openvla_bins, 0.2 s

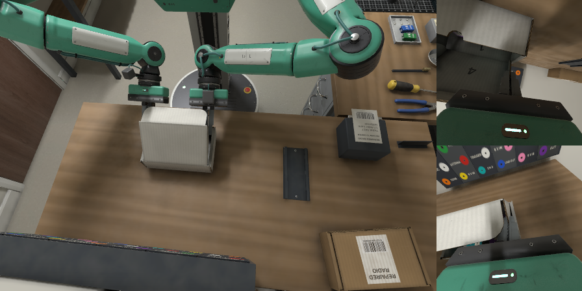R -217 -59 738, -8 99 15, -98 -10 16, 2. L -31 -44 721, -3 100 8, 100 3 -2, 2. Base. Camera 752, -5 -39 -92

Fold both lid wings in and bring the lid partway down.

128 128 130 125 128 127 0 128 127 129 124 127 129 0 128 128 128
